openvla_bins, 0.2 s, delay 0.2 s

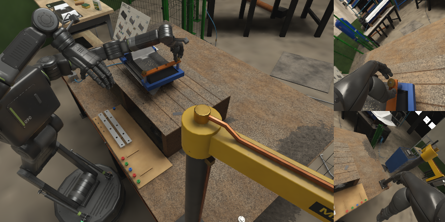R -245 -111 747, 5 69 72, 94 21 -26, 96, tips 15 -12 123, 21 106 124, 4 106 125, -13 107 122, -28 104 102. L 65 -311 1248, 6 69 72, -44 66 -60, 35, tips 15 -22 124, 24 -71 125, 6 -72 125, -10 -40 66, -21 -39 60. Base. Camera 1090, -5 -69 -73

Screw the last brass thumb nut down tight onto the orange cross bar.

128 128 128 128 128 128 255 128 128 128 128 128 128 128 128 128 128 128 128 128 128 128 128 128 128 128 128 128 60 128 122 128 128 134 128 128 135 129 128 128 128 128 128 128 128 128 128
